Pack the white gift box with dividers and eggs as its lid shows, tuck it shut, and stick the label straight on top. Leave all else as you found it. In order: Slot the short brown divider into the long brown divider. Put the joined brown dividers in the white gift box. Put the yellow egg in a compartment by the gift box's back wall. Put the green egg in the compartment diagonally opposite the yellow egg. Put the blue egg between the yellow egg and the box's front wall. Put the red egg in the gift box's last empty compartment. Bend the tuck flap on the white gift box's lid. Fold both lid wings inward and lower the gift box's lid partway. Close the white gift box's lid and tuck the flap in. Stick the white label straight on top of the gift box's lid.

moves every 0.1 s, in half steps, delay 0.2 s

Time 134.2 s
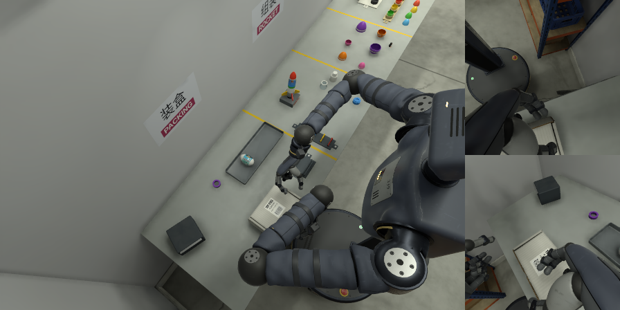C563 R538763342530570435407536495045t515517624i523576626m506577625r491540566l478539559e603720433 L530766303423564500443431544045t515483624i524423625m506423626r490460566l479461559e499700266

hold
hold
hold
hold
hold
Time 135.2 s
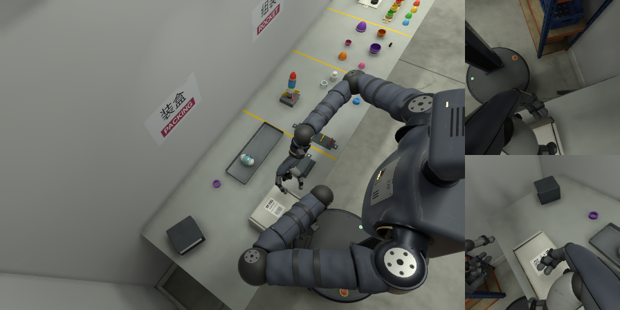C563 R538763342530570435407536495045t515517624i523576626m506577625r491540566l478539559e603720433 L530766303423564500443431544045t515483624i524423625m506423626r490460566l479461559e499700266

done
